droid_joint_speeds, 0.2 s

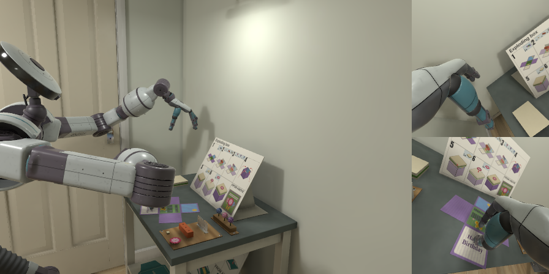R joints 116 33 -99 131 39 -99 112, 602 -13 823, 6 0 -100, 97 -24 6, 14, tips 21 34 153, 23 81 155, 9 54 93. L joints 108 54 -46 95 62 -90 30, 834 370 1098, 0 0 -100, -100 0 0, 119, tips 22 14 152, 30 -130 154, 6 -130 154. Torso joints 346. Base. Camera 351 -1244 1400, 35 91 -21, 93 -36 2

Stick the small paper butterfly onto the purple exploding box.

[0.06, 0.01, 0.11, 0.05, 0.13, -0.07, -0.04, 0.87, 0.000, 0.000, 0.000, 0.000, 0.000, 0.000, 0.000, 0.000, 0.000, 0.00, 0.01, 0.00, 0.01, 0.00, 0.00, 0.00, 0.00, 0.000, 0.000, 0.000, 0.000, 0.000, 0.000, 0.000, 0.000, 0.000, 0.000, 0.000, 0.000, 0.00]
